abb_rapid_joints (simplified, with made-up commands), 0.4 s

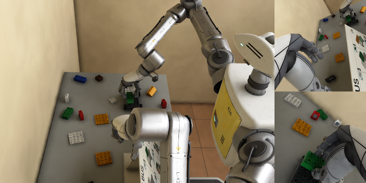R joints 70 100 -88 133 -129 44 -113, 455 -356 78, 0 1 -100, 100 5 1, 25, tips 15 28 134, 26 70 135, 7 70 135, -11 47 60. L joints 61 60 -8 132 105 -97 20, 479 181 370, 0 0 -100, -45 89 0, 67, tips 12 -9 134, 25 -92 136, 7 -92 135, -11 -43 71. Torso joints 616. Base. Camera 511 738 1076, -6 -75 -66, -100 3 6
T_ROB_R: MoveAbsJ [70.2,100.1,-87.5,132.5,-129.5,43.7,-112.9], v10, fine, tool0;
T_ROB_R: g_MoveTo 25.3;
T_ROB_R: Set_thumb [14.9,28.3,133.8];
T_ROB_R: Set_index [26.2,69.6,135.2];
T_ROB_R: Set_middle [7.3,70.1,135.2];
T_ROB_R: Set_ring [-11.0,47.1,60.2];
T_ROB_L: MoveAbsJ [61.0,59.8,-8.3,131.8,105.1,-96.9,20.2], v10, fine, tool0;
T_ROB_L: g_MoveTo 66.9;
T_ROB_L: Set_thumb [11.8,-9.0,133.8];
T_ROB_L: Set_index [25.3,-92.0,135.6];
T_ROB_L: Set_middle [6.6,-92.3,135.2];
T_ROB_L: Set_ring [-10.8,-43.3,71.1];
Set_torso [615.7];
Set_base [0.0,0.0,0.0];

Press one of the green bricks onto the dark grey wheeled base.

T_ROB_R: MoveAbsJ [67.9,98.6,-87.8,132.2,-133.4,43.4,-110.2], v50, fine, tool0;
T_ROB_R: g_MoveTo 10.6;
T_ROB_R: Set_thumb [15.9,63.3,119.8];
T_ROB_R: Set_index [23.1,50.7,128.4];
T_ROB_R: Set_middle [6.1,52.9,127.9];
T_ROB_R: Set_ring [-11.0,47.2,60.2];
T_ROB_L: g_MoveTo 66.8;
T_ROB_L: Set_thumb [11.5,-8.7,133.8];
T_ROB_L: Set_index [25.2,-91.8,135.6];
T_ROB_L: Set_middle [6.6,-92.3,135.1];
T_ROB_L: Set_ring [-10.8,-43.2,71.1];
Set_base [0.1,-0.1,0.0];
